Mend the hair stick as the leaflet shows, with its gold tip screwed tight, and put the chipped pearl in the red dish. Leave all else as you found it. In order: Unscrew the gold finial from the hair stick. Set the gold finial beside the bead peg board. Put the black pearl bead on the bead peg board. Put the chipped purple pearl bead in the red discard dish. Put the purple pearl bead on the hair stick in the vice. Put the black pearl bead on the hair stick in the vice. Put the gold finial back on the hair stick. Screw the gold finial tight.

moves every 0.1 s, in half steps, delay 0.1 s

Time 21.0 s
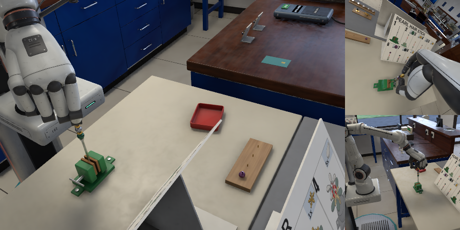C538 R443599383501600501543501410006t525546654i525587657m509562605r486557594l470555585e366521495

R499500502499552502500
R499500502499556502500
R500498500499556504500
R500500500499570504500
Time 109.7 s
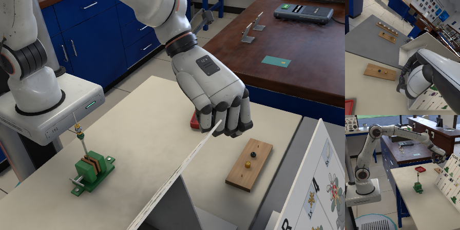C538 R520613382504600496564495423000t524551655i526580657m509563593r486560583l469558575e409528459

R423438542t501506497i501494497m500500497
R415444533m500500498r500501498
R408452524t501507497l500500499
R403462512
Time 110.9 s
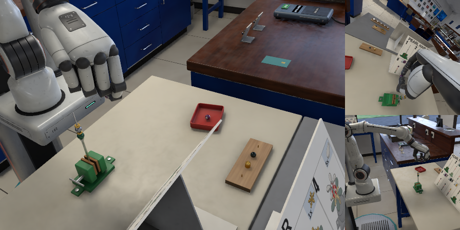C538 R460591387504600497564495424000t525551655i526580657m509564590r486561580l468559572e368520490

R426502482
R442510485
R458514488
R475516494
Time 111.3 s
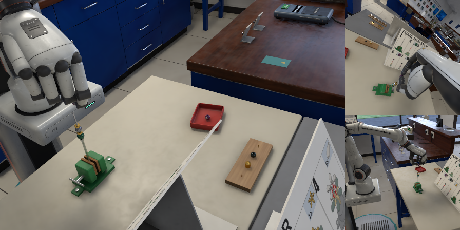C538 R445593383504600497564495424000t525551655i526580657m509564590r486561580l468559572e367522497

R491512497
R498508499t500506497i501495497m500500499r499500499
Rt500504498i501497498l501500500
Rt500503498m500500502r500499502l501499502
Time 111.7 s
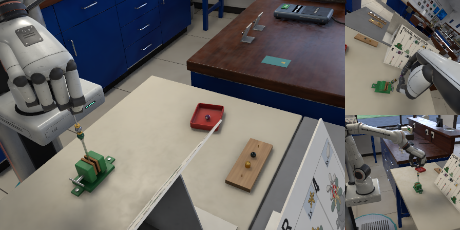C538 R443595383503600497564496424000t525551655i526580657m509564589r485561580l468559572e367522497

Rm500499504r500499503
Ri500497499m500499504r500499503l501499503
Rt500503499m500499503r500499502
hold
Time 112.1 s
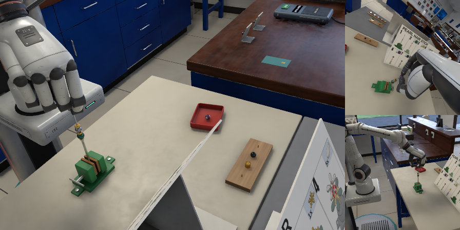C538 R443595383503600497564496424000t524551654i526580657m509563593r486560583l469558575e367522497

R500500500
hold
hold
Rt500504498i501496498
R500502500m500501500r500501499
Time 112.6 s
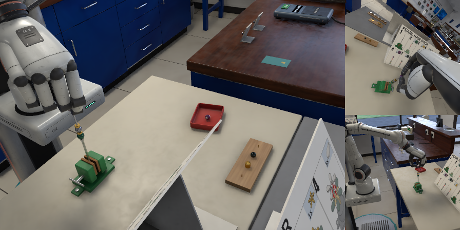C538 R443595383503600497564496424000t524551655i526580657m509562594r486559584l469558576e367522497

Rm500501499
R500502500l501500499
R500502500
R500504500
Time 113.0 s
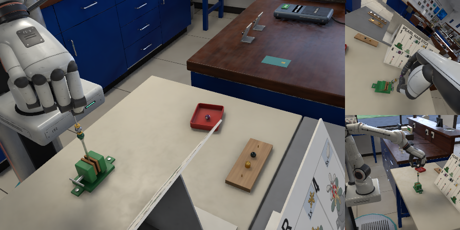C538 R443595383503600497564496424000t524551655i526580657m509563593r486560583l469558575e367522497

R500504500
R500504500
R500506500
R500508500
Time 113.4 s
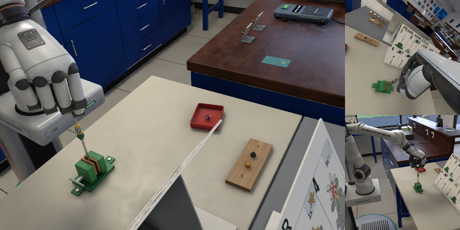C538 R443597383503600497564496424000t524551655i526580657m509563593r486560583l469558575e367521497

R500508500
R500510500
R498512499
R498512499
